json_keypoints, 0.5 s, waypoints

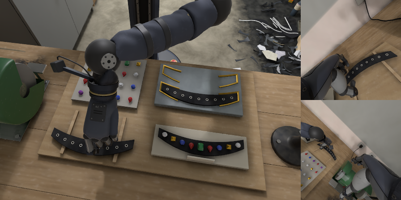R 452 -292 343, 0 0 -100, 100 0 0, 96, tips 15 -12 123, 21 106 124, 4 106 125, -13 107 122, -28 104 102. L 674 -97 65, -2 0 -100, -99 16 2, 30, tips 16 -16 107, 16 -78 108, 6 -44 74, -10 -40 66, -21 -39 59. Camera 863 32 585, -50 0 -87, 0 100 0
{"right": {"points": [451.6, -292.3, 462.8, 393.6, -292.4, 342.8, 509.6, -292.5, 342.8], "thumb": [14.9, -12.0, 123.1], "index": [21.1, 105.6, 124.2], "middle": [3.9, 106.3, 125.3], "ring": [-12.6, 106.7, 121.6], "little": [-28.1, 104.3, 102.2]}, "left": {"points": [675.9, -96.3, 185.3, 649.2, -92.7, 65.7, 698.3, -100.9, 64.9], "thumb": [15.5, -16.2, 106.8], "index": [15.9, -78.2, 107.6], "middle": [6.3, -43.7, 74.2], "ring": [-9.7, -40.2, 65.9], "little": [-21.1, -38.9, 59.5]}}

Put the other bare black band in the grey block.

{"right": {"points": [451.4, -291.7, 463.0, 393.4, -291.7, 343.0, 509.4, -291.8, 343.0]}, "left": {"points": [692.6, -133.3, 161.9, 668.3, -129.5, 41.8, 717.3, -137.6, 41.9], "thumb": [15.8, -15.4, 106.4], "index": [16.0, -78.0, 107.7], "middle": [6.3, -43.7, 74.3], "ring": [-9.8, -40.3, 65.5], "little": [-21.3, -39.3, 59.1]}}
